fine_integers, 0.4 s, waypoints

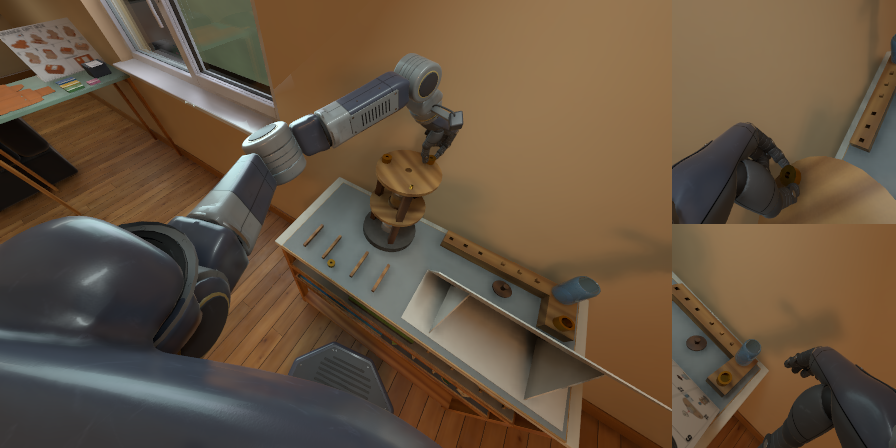R 392 -572 300, 0 0 -100, 100 0 0, 96, tips 15 -12 123, 21 106 124, 4 106 125, -13 107 122, -28 104 102. L 662 -17 327, 0 0 -100, -74 68 0, 12, tips 16 -28 124, 15 -64 126, 6 -45 63, -10 -43 56, -22 -42 51. Base. Head 23 55. Camera 100 26 723, 53 23 -82, 39 -92 0
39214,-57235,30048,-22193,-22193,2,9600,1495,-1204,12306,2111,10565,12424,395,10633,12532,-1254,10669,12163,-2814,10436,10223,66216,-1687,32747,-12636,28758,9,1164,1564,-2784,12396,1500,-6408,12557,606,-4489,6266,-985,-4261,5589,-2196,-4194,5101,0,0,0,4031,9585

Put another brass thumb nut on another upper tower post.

39218,-57233,30051,-22196,-22195,16,9600,1492,-1200,12307,2112,10562,12425,393,10631,12533,-1256,10666,12164,-2816,10434,10224,66210,-1722,32644,-12640,28764,18,1849,1562,-2278,12396,1500,-6914,12558,607,-4488,6520,-981,-4156,5830,-2196,-4145,5252,-11,-15,-3,4025,9587
